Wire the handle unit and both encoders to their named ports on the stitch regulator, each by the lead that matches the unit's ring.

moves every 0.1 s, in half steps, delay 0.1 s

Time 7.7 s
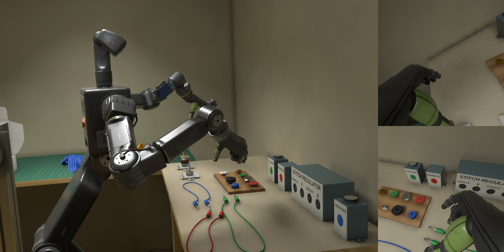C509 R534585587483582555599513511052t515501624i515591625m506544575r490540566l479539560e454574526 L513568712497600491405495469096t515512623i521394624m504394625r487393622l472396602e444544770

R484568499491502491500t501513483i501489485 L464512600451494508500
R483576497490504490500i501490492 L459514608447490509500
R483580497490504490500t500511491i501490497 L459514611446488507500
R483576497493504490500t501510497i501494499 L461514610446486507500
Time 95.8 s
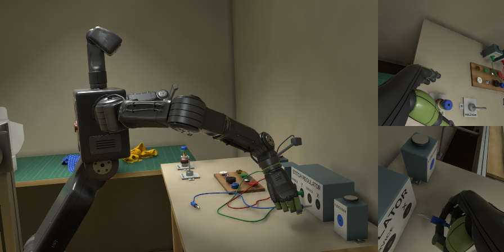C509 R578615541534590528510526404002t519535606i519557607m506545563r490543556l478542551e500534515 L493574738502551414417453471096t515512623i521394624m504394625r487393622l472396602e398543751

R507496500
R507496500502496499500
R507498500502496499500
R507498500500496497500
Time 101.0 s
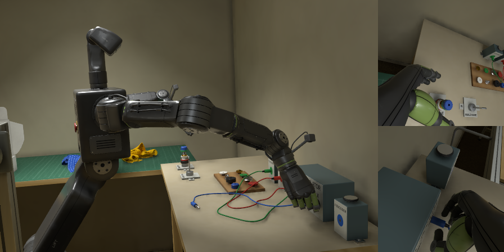C509 R589611543534589530515527405014t517527606i517567608m506545570r490540562l478540556e504535520 L493574738502551414417453471096t515512623i521394624m504394625r487393622l472396602e398543751

R456444507498508501500t500501500r500501503
R437448518497518500500r500500502
R420460533494528499500l501500501
R406478548492536499500
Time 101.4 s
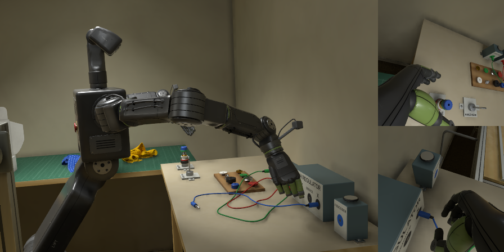C509 R576601547538590523503524403013t517528606i517567608m506544574r490540565l478540558e500529515 L493574738502551414417453471096t515512623i521394624m504394625r487393622l472396602e398543751

R396496558492544499500
R394504564492548499500l500499501
R394506564491548501500
R392506563490548503500e542498558
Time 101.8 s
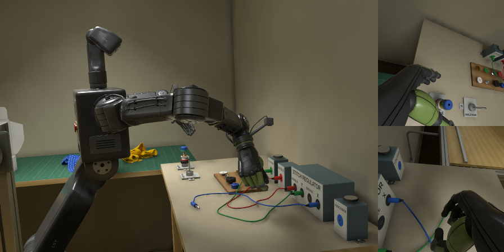C509 R553601559544590503470518406012t517528606i517567608m506544574r490540566l479539559e505529521 L493574738502551414417453471096t515512623i521394624m504394625r487393622l472396602e398543751

R392506563490550503500e545502569
R392506563491550504500e541500571
R392506563492548506500e538494576
R394506562492548506500e533498577
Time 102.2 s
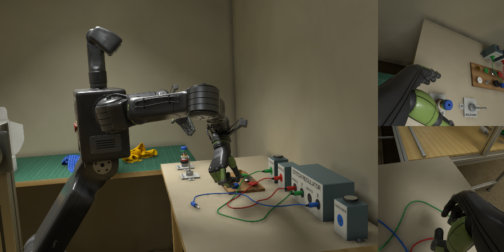C509 R533602570540590483442511420012t517528606i517567608m506544574r490540566l479539559e512528532 L493574738502551414417453471096t515512623i521394624m504394625r487393622l472396602e398543751

R397506562492548506500e528492581
R396508560493548507500e523500577
R402512556493546507500
R419526546496538508500
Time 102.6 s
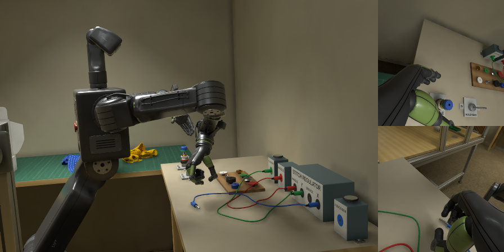C509 R510603582528589465417504444012t517528606i517567608m506544574r490540566l479539559e518527549 L493574738502551414417453471096t515512623i521394624m504394625r487393622l472396602e398543751

R439540534497530507500
R462550520499518506500
R481552508501508502500
R492540503
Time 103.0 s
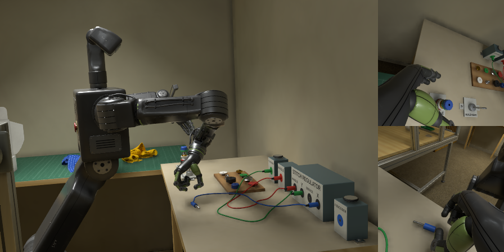C509 R499613589518589458408500461012t517528606i517567608m506544574r490540566l479539559e520536558 L493574738502551414417453471096t515512623i521394624m504394625r487393622l472396602e398543751

R497526500e500526503
R499512498
hold
R498500497500500500500
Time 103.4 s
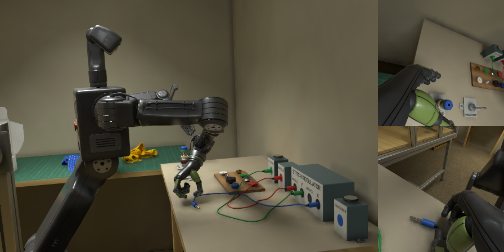C509 R499617589518589458408500461012t517528606i517567608m506544574r490540566l479539559e520540558 L493574738502551414417453471096t515512623i521394624m504394625r487393622l472396602e398542751

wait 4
R500498497
hold
hold
hold
R499500496
R501502492
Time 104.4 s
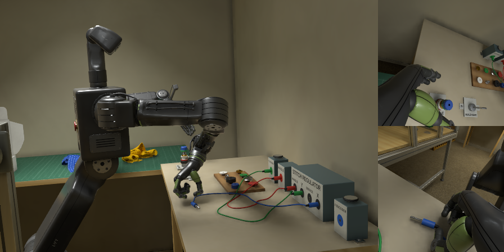C509 R499617589518589458408500461012t517528606i517567608m506544574r490540566l479539559e520540558 L493574738502551414417453471096t515512623i521394624m504394625r487393622l472396602e398542751

R505502489
R505502489
R505502489
R503502490
